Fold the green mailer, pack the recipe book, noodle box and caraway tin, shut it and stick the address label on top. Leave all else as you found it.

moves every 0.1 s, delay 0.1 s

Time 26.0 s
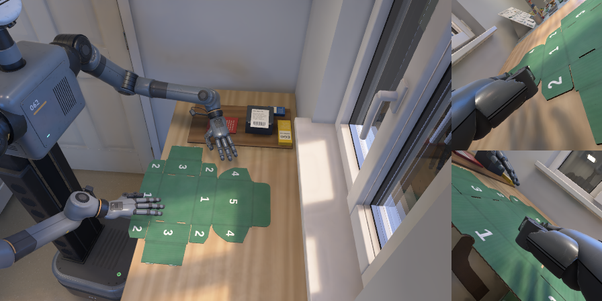C548 R410767413531595508593468519042t562591568i534646593m506653601r478644597e334690334 L489764491515596477475526593041t560410568i533357597m506347602r478356597e391712537

R445519520501499493500t497499499e474512512 L527520509498508494500
R458520512501499496500t498500500e483509509 L518521504499504497500t502499500
R474516505e491506506 L509516501t502500501
R487509502t501500501e496503503 L504509500
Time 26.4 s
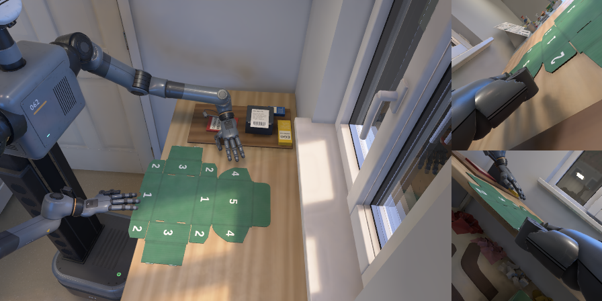C548 R390775420540591509589459520042t560590568i534646593m506653602r478644597e323695338 L498772493518594471487532594040t561409568i533357597m506347602r478356597e406707530

Rt502500501e499500501 Lt499500500
R499500500t502500500 Lt498500499
Rt499500499
hold
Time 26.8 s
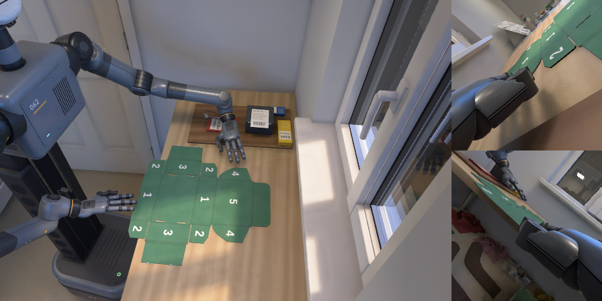C548 R388776420540591509589459520042t562591568i534646593m506653602r478644597e322696339 L499773493519594471487532594040t560409568i533357597m506347602r478356597e408706529

Lt501500500
R500501503 L500501502
R501504508t501500501 L501503507t499500500
R501506512 L502504510
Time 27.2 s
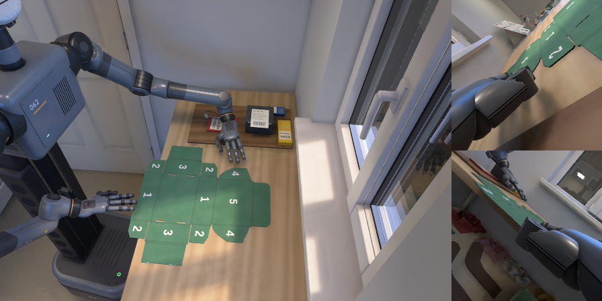C548 R388776421540591509589459520042t560590567i534646593m506653602r478644597e322696339 L499773494519594471487531594041t561409568i533357597m506347602r478356597e408706529

R501506513500501500500t499500500 L503505511
R501505510 L502504508t501500500
R500505504 L501501504
R500505501t501500500 L500500501t503500501
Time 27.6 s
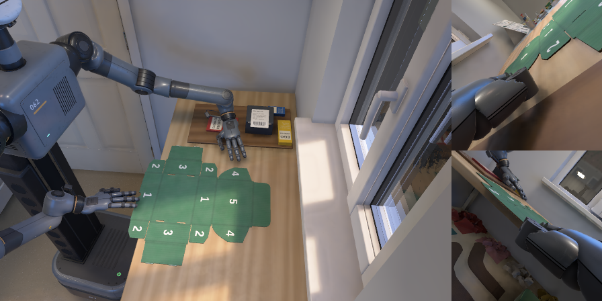C548 R389779426540591509589459519042t559591568i534646593m506653602r478644597e322701343 L500775497518594471487532594040t559409568i533357597m506347602r478356597e411704528

R500506500t502500500
R500506500t503500501 Lt499500500
R500504500t502500500
R500504500t499500500m500501499
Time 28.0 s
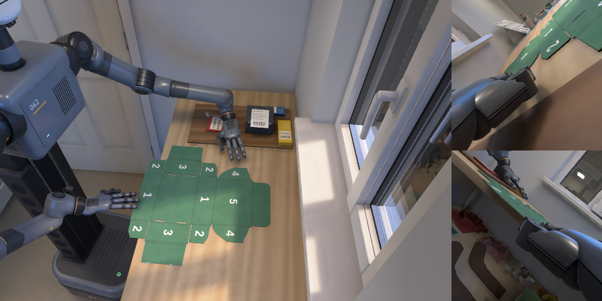C548 R389781426540591509589459519043t562590568i534646593m506654600r478645596e322702345 L500775498519594471487532594040t560409568i533357597m506347602r478356597e411704528

R500505500t497500499m500501497
R500504500t498500500m500503496r500498502 Lt502500500
Rm500503496r500497504
R500502500t502500500m500498502r501495506 Lt499500500
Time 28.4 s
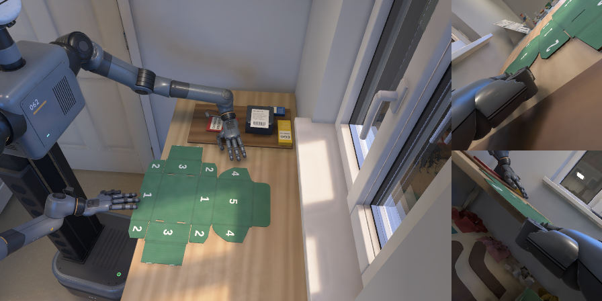C548 R389782426541591508589458519044t559591568i534646593m506657596r478646595e323703345 L500775498519594471487532594040t561409568i533357597m506347602r478356597e411704528

Rm500497503r501493508
Rt499500500m500497504r501492509
Rm500497504 Lt501500500
Rm500498503 Lt502500500
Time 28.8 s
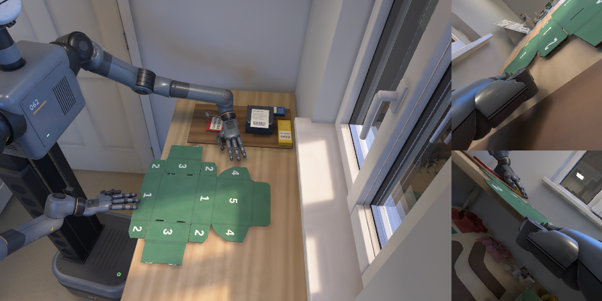C548 R389782426541591508589458519043t560591568i534646593m506655599r478644597e323703345 L500775498519594471487532594040t559409568i533357597m506347602r478356597e411704528

Rt501500500r500496504 Lt503500501
Rt502500500r500499500 Lt502500500
Rt503500500r500502497 Lt499500500
Rr500502497 Lt497500499
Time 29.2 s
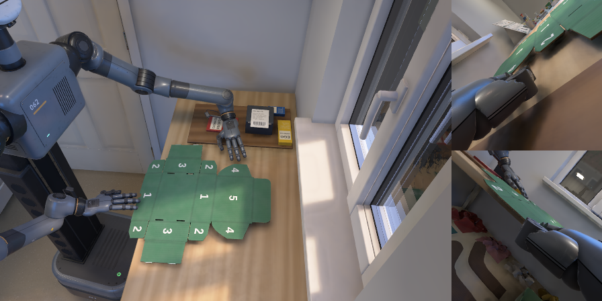C548 R389783426541591508589458519042t560591568i534646593m506654601r478644597e323703345 L500775498519594471487532594040t562409568i533357597m506347602r478356597e411704528

R500504499t499500500m500499501 Lt498500500
R500505499t497500499m500499501r500499501
R500505500t498500500r500497504 Lt502500500
Rm500495505
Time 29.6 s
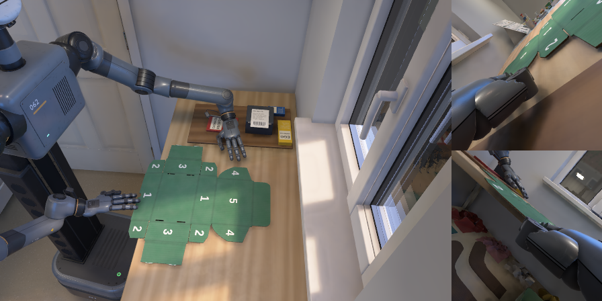C548 R389783426541591509589458519043t560591568i534646593m506656597r478647594e323703345 L500775498519594471487532594040t560409568i533357597m506347602r478356597e411704528

Rt502500501m500493508 Lt499500500
Rm500491510r500497505 Lt498501500
Rt499500500m500493508r500497505 Lt499501500
Rm500493507r500496505 Lt501500500
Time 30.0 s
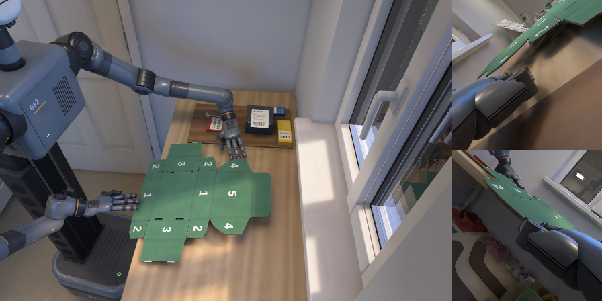C548 R389784426541591509589458519042t561591568i534646593m506653601r478645597e323703346 L500775498519594471487532594041t559410568i533357597m506347602r478356597e411704528

Rm500494506r500498503
Rt501500500m500496505r500504495 Lt502499500
Rt502500500r500504496
Rt503500500m500499502r500503495 L500500496t499500500
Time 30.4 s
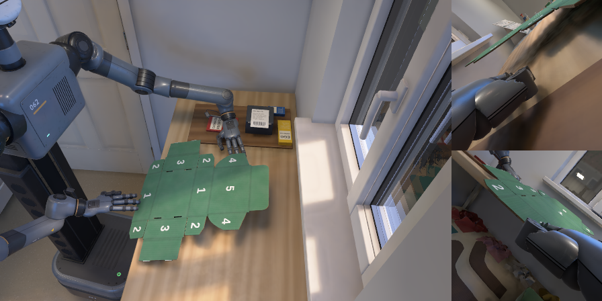C548 R389784426541591509589458519041t560591568i534646593m506651603r478644597e323703346 L500775498519594471487532594040t561409568i533357597m506347602r478356597e411704528

Rm500500501r500503496 L501501485
Rt499500500m500500499 L503502476
Rt497500499m500504495r500503496 L504501472
Rt498500500m500504495r500500499 L503501471t501500500
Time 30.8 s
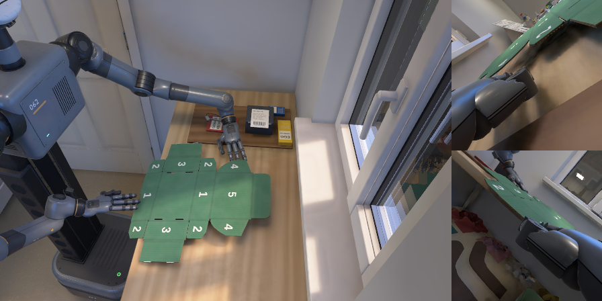C548 R388784426541591509589458519042t561591568i534646593m506653601r478648593e323703345 L501775490518594471487531594040t560409568i533357597m506347602r478356597e411705526

Rr500499502 L503501471
R501496500t502500501m500503495r500497503 L502501475500501499500t499500500m500499499
R502481501t502500500m500503495r501493508 L501501486m500497496
R507469502499501502500t499499499m500501498r501493509e499491491 Lm500497495
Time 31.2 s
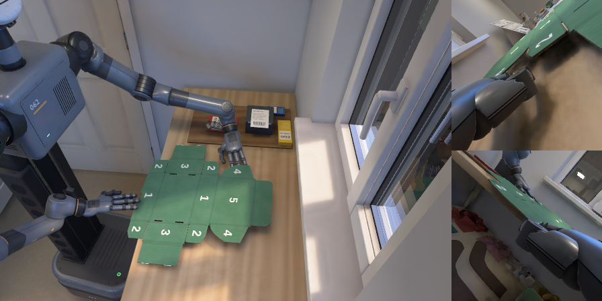C548 R389782426540591509589459519044t561591568i534646593m506658596r478646595e323703345 L502776479519594471488531594041t560409568i533357597m506346601r478356597e411706521

R519469504499502503500m500500501r500497503e505496495 Lt501500500m500496495
R530477507499503504500r500501499e510505502 Lt502500500m500496495
R536486508499503505500t501500500m500499501r500504496 L501500501t503500500
R537496509499503505500m500496504r500504496 Lm500497495
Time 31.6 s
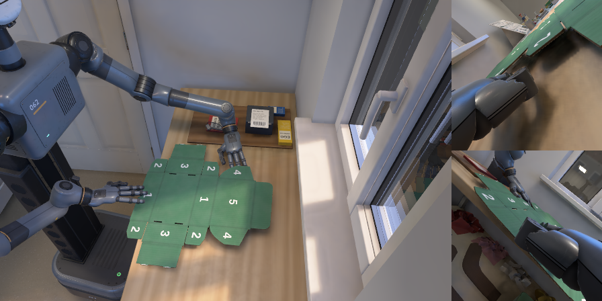C548 R398771428536593506592464517045t559590567i534646593m506657596r479640602e324702344 L502776479519594471488531594042t560409568i533357597m506343597r478356597e411707521

R532510508499503504500t502501501m500496505r500504496 Lt499500500m500497495
R523519506499502502500r500502497 Lt497500499m500498497
R511519502500501501500t499500500r500502497 Lt498500500m500504505
R502515500r500500499e505504504 Lm500509511
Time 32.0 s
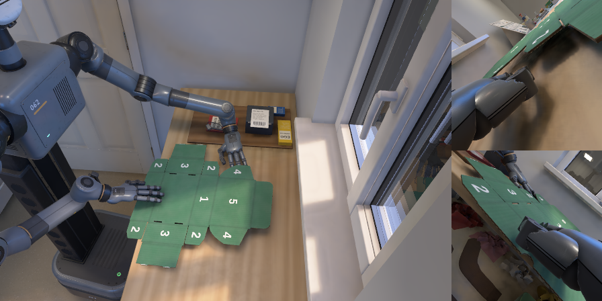C548 R410776431531595504594469514042t561591568i534646593m506653601r478645596e332709350 L502776479519594471488531594043t560409568i533357597m506341593r478356597e411707521

R499509500r500499501 Lt502500501m500509511
Rm500497504 Lt502500500m500509509
Rt501500500m500495506r500498503 Lt499501500
Rm500494506r500497504 Lt498501499m500499500
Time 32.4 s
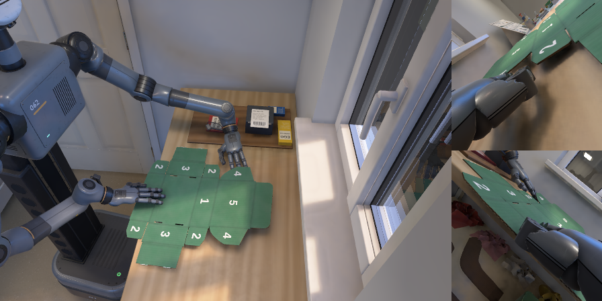C548 R410778431531595505594469514043t560590568i534646593m506655599r478645596e333710351 L502776479519594471488531594037t561409568i533357597m506353607r478356597e411707521

R499502499t499500500m500496505r501496505 Li500499498m500495496
R499504499m500495505r501495505 Lt501500500i500497496m500494494
R499506499m500494507r500498502 Lm500496495
R499506499t501500500m500495505r500499501 Lt503499501i500497495
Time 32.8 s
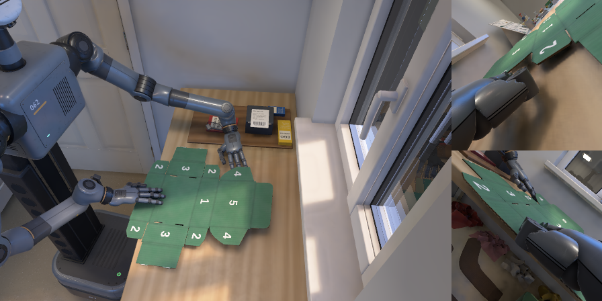C548 R411778431532595505594468514043t559590568i534646593m506654600r478644597e333710351 L502776479519594471488531594040t560410568i533357596m506350605r478356597e411707521

R498506499t502500500m500494506 Li500498497m500496495
Rt503500501 Lt499500499i500499498m500496495
Rm500491509r500498501 Li500500501m500496495
Rt499500500m500493509 Lt498500499i500502503m500496495
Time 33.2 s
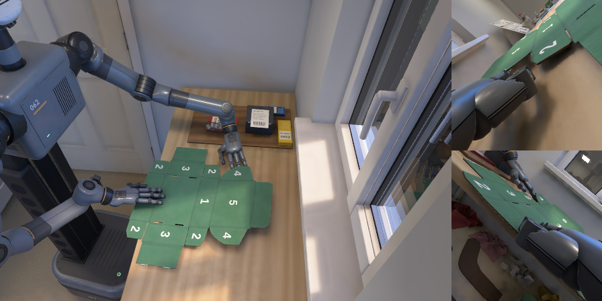C548 R411779431533594504593467514043t561590568i534646593m506654599r478645596e333710351 L502776479519594471488531594041t561409568i533356594m506347602r478356597e411707521

Rt497500499m500494507r500497503 Li500503504
R498505499t498500499r500497504 Lt501500501i500503504
R499506499m500493508r500497505 L501495496500502500500i500501501m500497495
R499507499t502500501m500491510 L504486486500507498500t499501500i500499499
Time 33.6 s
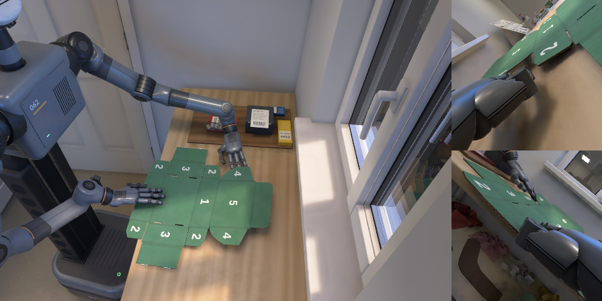C548 R411779431533594504593467514043t559591568i534646593m506655599r478645596e333710351 L502776479519594471488531594040t560409568i533359599m506345599r478356597e411707521

R498507499t501500500 L501479482501511497500i500498498m500496495
R498507500t499500500m500491510r501495506 L490476489501511499500i500498498m500496495
Rr500497503 L479477498501509500500t501500500i500497496m500496495
R497508500r500499500 L473481503501506502500i500497496m500497495
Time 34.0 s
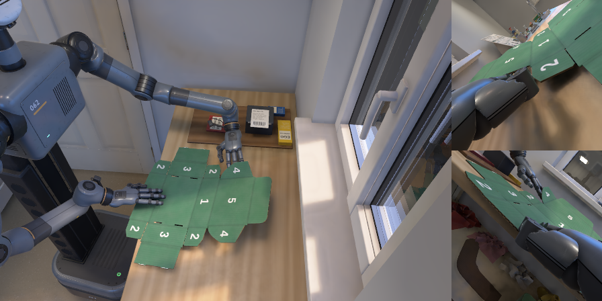C548 R411780431534594504593465513043t560591568i534646593m506656598r478646595e332710352 L500767474517594470502530595043t559410567i533358597m506343597r478356597e412706521

Rt501500500r500501499 L470485503500505503500t503499501m500497495
Rt502500500m500491510r500497503 L469489500500504503500m500499498
Rt503500501m500491511r501493508 L468493497501504504500t499500500i500497496m500503504
Rm500491511r501493509 L467497494501504504500i500497495m500507507
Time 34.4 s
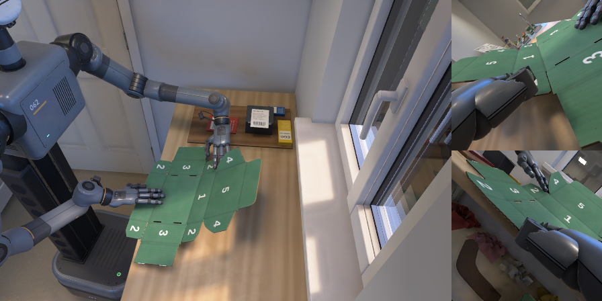C548 R411780431535594504593465513044t560591568i534646593m506658595r478648592e332711352 L486761475511595471507529596043t562409568i534356595m506343597r478356597e402710529

R499508499t498500500r501491510 L470502494500506503500i500497496m500509510
L473508496500510503500i500499499m500506507
Rt498500499m500491510r501491510 L477513498501512503500t501500500m500502502
R499507500m500491510r501492509 L480515499502511502500i500501501m500495495
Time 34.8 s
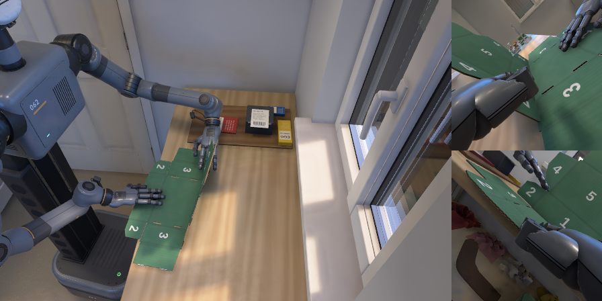C548 R411780431535594504593465513043t559591568i534646593m506655598r478645595e332711352 L474762474504596471513529595039t560410568i534354592m506354609r478356597e395712533

R498508500t502500500i500500499m500491510r501493508 L480517500502508501500t499500500m500491490
Ri500499500m500491510r501492509 L481518500i500502502m500491490
Rt499500500i500498502r501491509 L485516500i500503503m500492489
Ri500497503 L493509500t501500500
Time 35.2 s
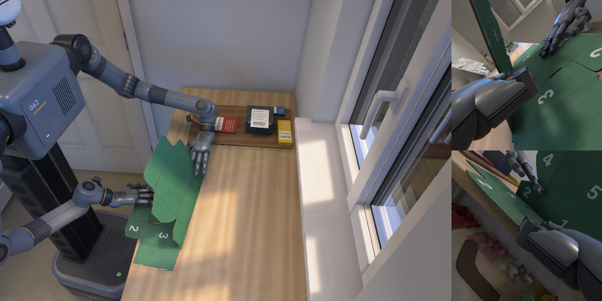C548 R411780431535594504593465513043t561591568i534645593m506655599r478645596e332711352 L466768474500596472520528594043t559410568i534356594m506344597r478356597e392713534

Rt499500500i500497504r501492509 Lt502500500m500501500
Ri500496505m500491510r501491509 Lt503500500m500506508
Rt502500501 Lm500504506
Rt503500500r501493508 L501503499501503500500t499500500
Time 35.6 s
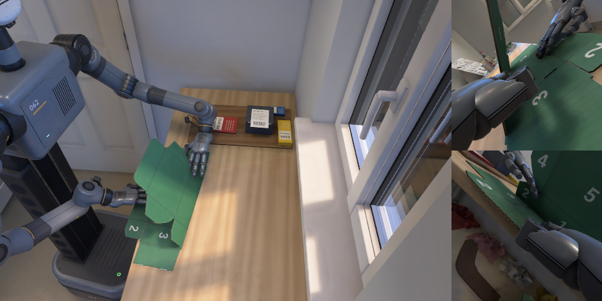C548 R411780431535593504593464513042t560591568i533644595m506654600r478644597e332711352 L464769474500596471521528594043t561410568i533358596m506343595r478356597e391714534

Rt502500500i500497504r501492508 L504505496501504500500t497500500m500503505
Rt499500500m500493508 L505506494501504499500t498500500m500504506
Rt497500499i499496505m500493507r501494506 L503504496501503499500m500506508
Rt498500500i499495506m500495506 Lt502500500m500508509
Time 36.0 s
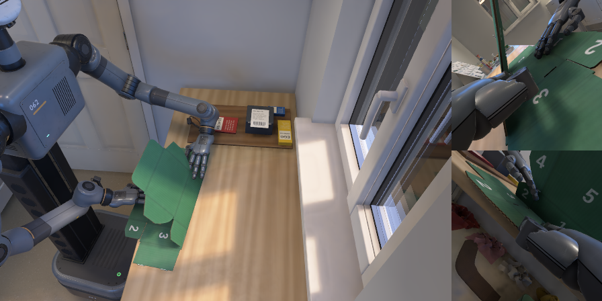C548 R411780431536593505593464513041t561591568i533644596m506654600r478644597e332711352 L465770472499596471525528593042t559410568i533358596m506343597r478356597e394714532

Ri499494506m500495505 Lt503500500i500501502m500506507
Rt502500500i499495505m500494506r501493507 Li500502503m500506507
Ri500496504m500495505r501493508 L500504501t498500500m500508509
Rt499499499i499495505m500493507 L499506501i500501501m500509510
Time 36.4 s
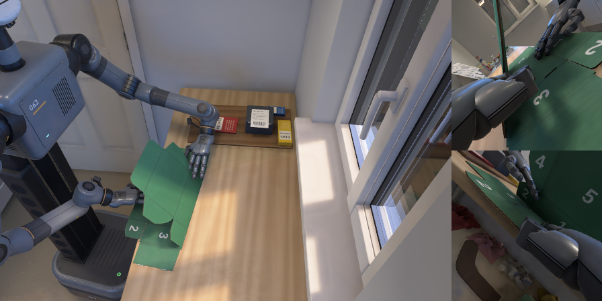C548 R411780431535593505593464513041t561591568i533644595m506654599r478645596e332711352 L465770472499596471525529592041t562410568i533359598m506345599r478356597e394713532

Ri499494507m500492509r501493507 L499507501t498500500i500499499m500509510
Rt499500500i499493508m500493508r501493508 Li500497497m500509510
Ri499494507m500495506r501493507 Lt502500500i501496495
Rt502500501i499493508m500494507 L501505501t503500500i500497495
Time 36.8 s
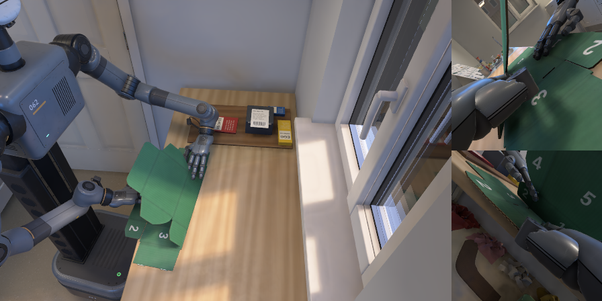C548 R411780431535593505593464513042t559590567i533643596m506654600r478644597e332711352 L465770472499595470526529592041t560409568i533357597m506345600r478356597e393714532

Rt502500501i499492508r501495505 Li500497496m500508509
Ri499493507 L508500501t498500500i500497496m500507508
Rt499500499i499495505m500493508r501494506 L520487500503499500500m500507507
Rt498500499i499494506m500492509 L531479500502496499500t498500500i500497496m500505506
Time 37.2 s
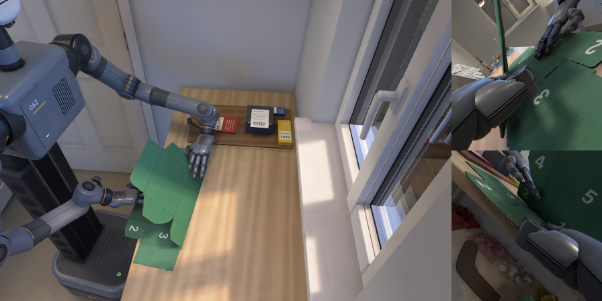C548 R411780431535593505593464513041t562590568i533643596m506654600r478644597e332711352 L467769472499595470525529592042t561409568i534354593m506347601r478356597e394713532

Rm500491510 L536478499500490498500i500497496m500502501
Ri499493507m500492508 L538483500499488496500t502500500i500500501m500497496
Rt501500501i499494507m500494507r500496505 L540492503499491495500i500502503m500496495
Rt503500501i499495506m500495505 L534498505499494496500t499500500
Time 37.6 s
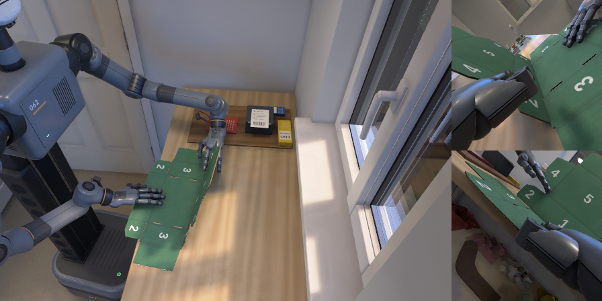C548 R411780431536593505592464513041t560590567i533643596m506654601r478644597e332711352 L482761472506595471514528595041t561409568i534353591m506350604r478356597e401711530

Rt502500501i499496505r500497505 L519500503i499504505m500497497
Rt499500500i499495507m500496505 Lm500497497
Rt497500499i499493507m500493507r501494507 L503498501499499499500t501500500i499505507m500496495
Rt498500499i499495506m500492509r501495505 Lt502500500i499508510m500495494
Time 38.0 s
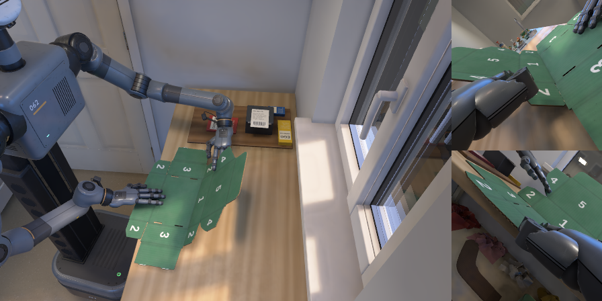C548 R411780431535594505593465513043t561590568i534644595m506656598r478646595e332711352 L489761472510595471512528595042t559409568i534353592m506348602r478356597e406708527

Ri500502498r500498503 Lt503500501m500495494
R497506499t502500501i500504496m500491510r500499501 L507500508t502500500m500495493
R497498499i500503495r500498502 L516500521500497500500t499500499
R497491499t499500500i500503495m500491510r500499500 L519497531503496501500t497500499i499507509
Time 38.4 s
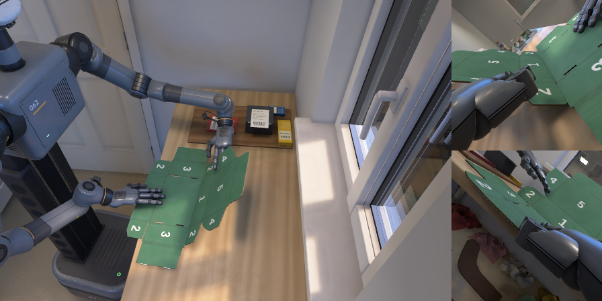C548 R411779431533594505593466514042t561590568i534646593m506654601r478645596e332710351 L492761476510595470511528595042t562409568i534355594m506346601r478356597e408707527

R494488500i500498502m500491509r500499500 L511490535508497504500t498500500m500496495
R491486501i500497505m500495505r500500499 L503484535512497507500i499504504m500496495
R488485502t501500500m500501499r500500501 L498482533514497508500t502500501i500498498m500496495
R485482503500503496500i500498503m500506494r500500501e491498499 L487484530512500506500m500497495
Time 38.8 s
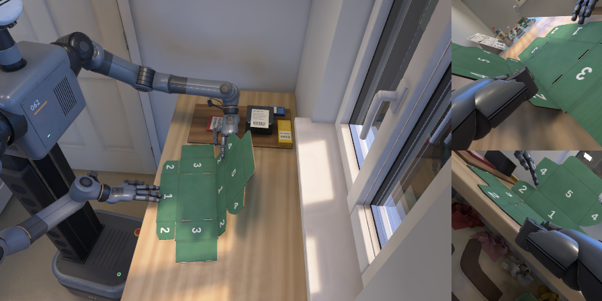C548 R408774431531595505594469514038t559591568i534645594m506646609r478644596e331709350 L495756489504599483506516598041t560409568i533359599m506344598r478356597e411703531

R481476503499510486500t503500501i500499500m500506494e482502507 L471490527509506503500t499500500i500497496m500497495
R478470503500515478500i500501499m500504496e475506514 L458494525507510501500i500497495m500497495
R475468504500516475500t499500500i500499500e476509518 L454495524505511500500
R480474503500513479500i500499501 L462496519504509500500t501500500i500499498
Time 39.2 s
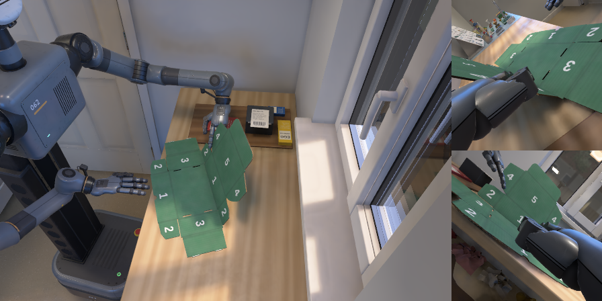C548 R400763432552586498586448500041t562591568i534644595m506653602r478644597e323709352 L481752502501600497515503599043t559409568i534355593m506343597r478356597e404701541

R491487501500506489500m500500499 L482498509502505500500t502500500i500503503
Rm500501499 L497501501t503500500i499505506
R502501499t501500500m500500499 Li500503505m500496495
Lt499500500i500503505
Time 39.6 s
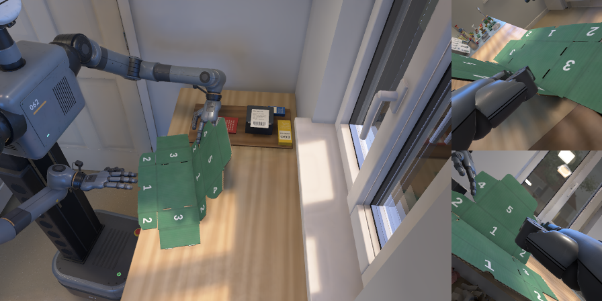C548 R397757432563577492577437493041t560591568i533643596m506654601r478644597e319711356 L474751506501600500521500598042t562409568i533357595m506343597r478356597e397702547

Rt499500500 Lt497500500
Rt498500499 Lt498500500i499505506m500500499
R499500501t499500499 L499500500m500504506
R499500500t501500500 Lt502500500i500501501m500509511
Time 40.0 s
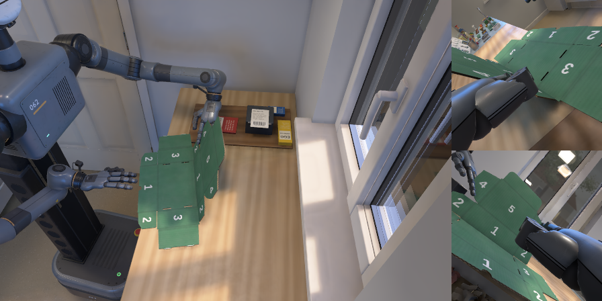C548 R396757433563577492577437493040t559591568i533643597m506653601r478644597e319711356 L474751506501600500521500598042t560409568i533358598m506343595r478356597e397702547

Rt502500501 Li500497497m500509511
Rt503500501 Lt499501500m500507508
Lt498501499i500497495
R500501500500501499500t505496504i499489512m500483514r502483515 L498500499500501500500m500498497
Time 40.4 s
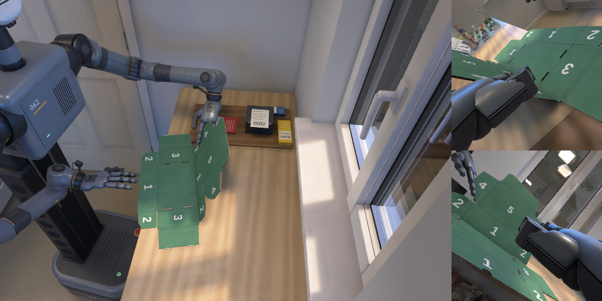C548 R396757433563577492577437493040t561591568i533643597m506653601r478644597e319711356 L474751506501600500521500598039t560410568i533356596m506352607r478356597e397702547

R500502502500501496500t510481518i494448528m500446523r505455524 L489504489501503500500t501500500i500501501m500496495
R500504505499502492500t504463535i494446526m500446520r505454520 L479509478502506500500m500495494
R500506506499502490500t482449545i496460514 L474512472502508499500t503499501i500502503m500495495
R500506506499502489500t449445539i498482502m500486501r501486501 L473511471502508499500i500502503m500495494
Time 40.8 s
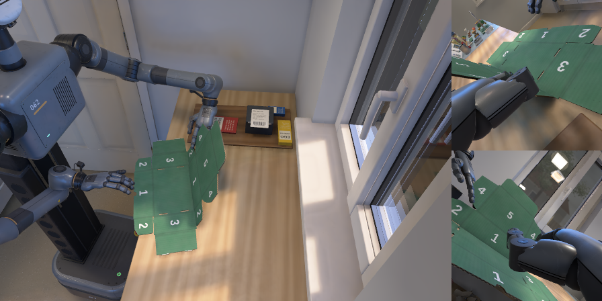C548 R397758434569572490571430492015t571566593i528594624m506602624r483601620e319713359 L468754500501600502527498596040t560410568i533357596m506348602r478356597e395703547

R501506506499503489500t449460522i499487500m500490500r501489500 L475511470502508500500t499500499i500501501m500498497
R501506507499503489500i499489499m500487500r501487500 L478511468502507500500t497500499m500498497
R502506506498502490500i500495500m500488500r501487500 L483510466502506499500t498500499i500500499m500496495
R502507505498502490500i500496500m500488500r501489500 L489508463501505499500m500496495
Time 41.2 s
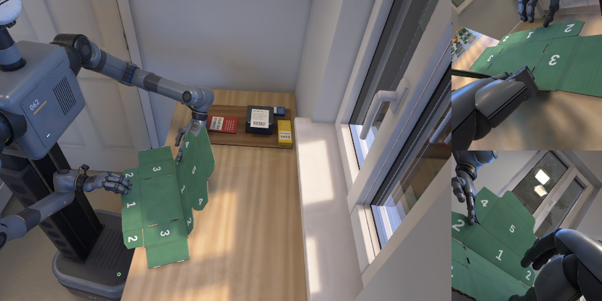C548 R397761436580559486558419491046t518520623i526578624m506587624r484585621e322717366 L457758486502600505538494592040t560409567i533358597m506347601r478356597e391707545

R502507505499503490500t500501500i500499500m500502500r501494500 L492507461501505500500t502500501i500499499m500496495
R503508505499503490500t501508499i500496500m500503500 L494508462502504500500m500497495
R506509504499502492500t501515498i499493499m500502500 L496514467501504499500t499501500m500497495
R509510502499501494500t501515497i499492499m500497500 L497521473501503499500i500501502m500497495
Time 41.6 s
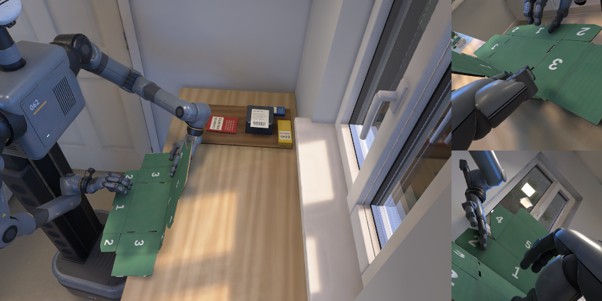C548 R399763438587546481545411491040t517523623i526575624m506584624r485577621e325721373 L454762470504600507544492590043t561409568i533356595m506343597r478356597e395710538

R508508501t499491501i500502500m500492500r500499500 L498521485
R506506499t499483502 L499517495t501500500i500503503
Rt499477503 L500512500i500500499m500497495
R503505499500500501500t500475503 Lt503499501i500499498
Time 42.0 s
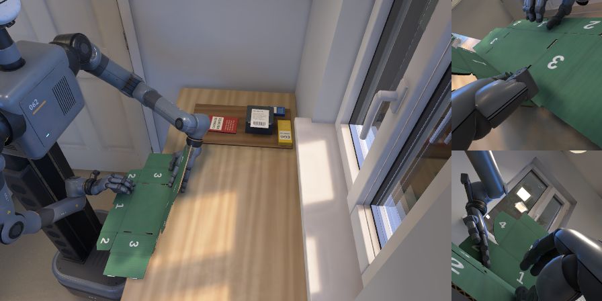C548 R401765439589542480540409491026t517533620i526575624m506577624r485576621e327723377 L453769464504600506546493589044t560410568i534355594m506342596r478356597e396711533

Rt500472503 Li500503503m500497495
Rt500470502 Lt499500500i499508509
Rt500469502 Li499507509m500497495
R501506497t500486503i500498500m500497500r500497500 L499507502503500498500i499506507
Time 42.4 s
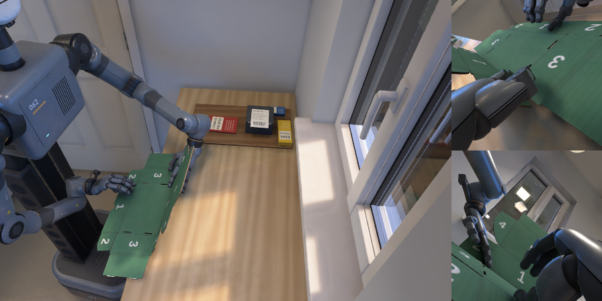C548 R402765439589541481540409490030t517529621i526576624m506576624r485576621e328723377 L453769463503600505546494589045t561409568i534354592m506342594r478356597e397712533

R495507492499499501500t500492502i500496500m500495500r500496500 Li499505507m500497495
R488507487t499494502r500496500 Lt501500500
R485505484499499501500t497495502i500496500m500495500r500496500 Lm500498497
R485504484500498501500t497495502i500496500m500495500r500496500 Lt499500500i499507509m500500499
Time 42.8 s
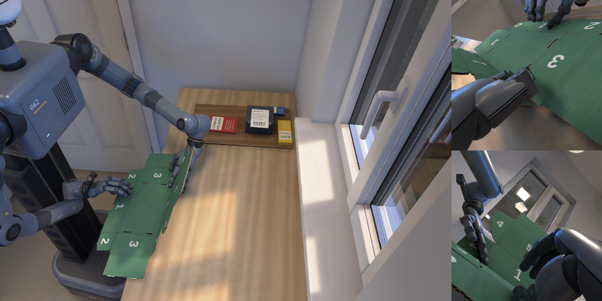C548 R397766435589542482541409491021t520533621i526571624m506571624r485572621e325721373 L453769464502600505546494589046t561410568i534354592m506340592r478356597e397712533

R485503484500498500500t497496502i500496500m500495500r500496500 Li499508509m500502502
R485502484499498500500t497496502i500496500m500495500r500496500 Li499508510m500506509
R485502485t498497502i500496500m500495500r500496500 L500504502m500509511
R486503486500499501500t498498501i500496500m500495500r500496500 Lt502500500i499508509m500509511
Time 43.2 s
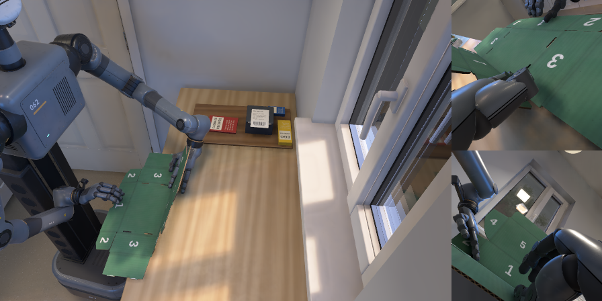C548 R392766430590542484541409492014t519536622i525567624m506566624r486568621e323719369 L453770464503600505546494589044t559410568i534355594m506343597r478356597e396712533

R489502489500498501500t498498501i500496500m500495500r500496500
R493501493t498499501i500496500m500495500r500496500 Lt502500500i500497496m500502502
R497501496i500496500m500495500r500496500 Lt499500500i500497496m500502503
Rt499499501i500496500m500495500r500496500 Li500497495
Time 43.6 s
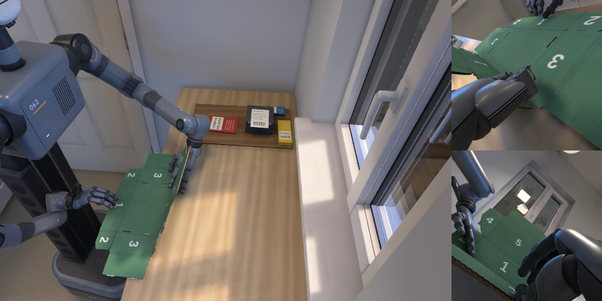C548 R387767426590542486542409493007t518538622i525562624m506559625r486563621e321717365 L453770463503600505546494589042t561410568i534355593m506346600r478356597e396712533

Rt499500501i500496500m500495500r500496500 Li500497496m500505506
Ri500496500m500495500r500496500 Li500499498m500507508
R500501499t500501501i500496500m500495500r500496500 Lt501500500i499504505m500506507
Rt500501501i500496500m500497500r500496500
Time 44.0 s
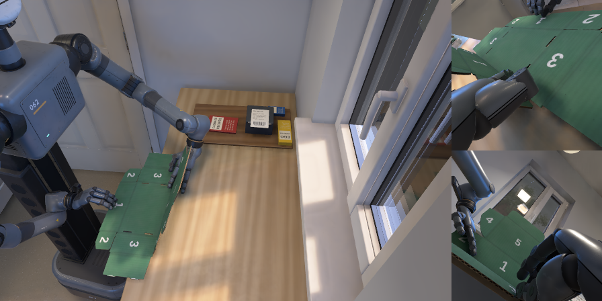C548 R387767426589542486542409493000t517540623i524558624m506553625r486558621e321717364 L453770464504600505546493589044t560409568i534352589m506346600r478356597e396712533

Rt500502501i500496500r500496500
Ri500495500r500496500
Rt500504499i500497499m500498499r500497500 Lt498500499i499504506m500501500
Rt501514494i499491496m500495497r500498500 Lm500500499
